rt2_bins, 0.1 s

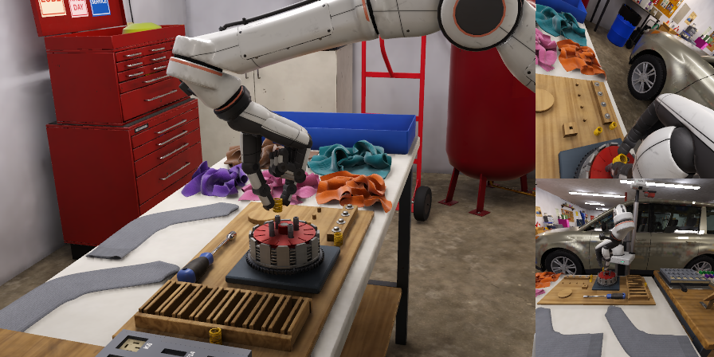R 650 135 142, -1 -1 -100, -42 -91 1, 2, tips 22 51 176, 22 84 178, 10 64 89, -14 61 79, -31 59 72. Base. Camera 11 933 506, 61 -74 -30, -78 -63 -4

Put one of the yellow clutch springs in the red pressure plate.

0 128 128 126 128 129 128 255 128 128 128 128 128 128 128 128 128 128 128 128 128 128 128 128 128 128
